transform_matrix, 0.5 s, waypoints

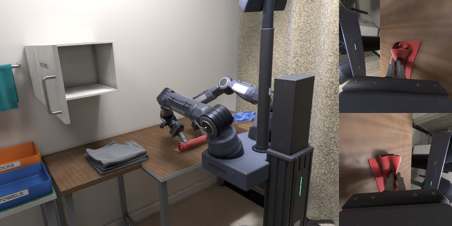R 462 -103 47, -76 -2 -65, -65 -2 76, 8. L 457 78 48, -76 -3 -65, 65 2 -76, 5. Base. Camera -707 957 665, 80 -53 -28, -57 -82 -6
right matrix: 0.023 -0.647 -0.762 0.462 -1.000 -0.016 -0.016 -0.103 -0.001 0.762 -0.648 0.047; gripper: 0.008
left matrix: -0.032 0.651 -0.758 0.457 0.999 0.016 -0.028 0.078 -0.006 -0.759 -0.652 0.048; gripper: 0.005
base: 0.000 0.000 0.000

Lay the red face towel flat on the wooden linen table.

right matrix: 0.025 -0.634 -0.773 0.487 -1.000 -0.012 -0.023 -0.102 0.005 0.773 -0.634 0.029; gripper: 0.007
left matrix: -0.033 0.638 -0.769 0.482 0.999 0.020 -0.027 0.079 -0.002 -0.770 -0.638 0.030; gripper: 0.006
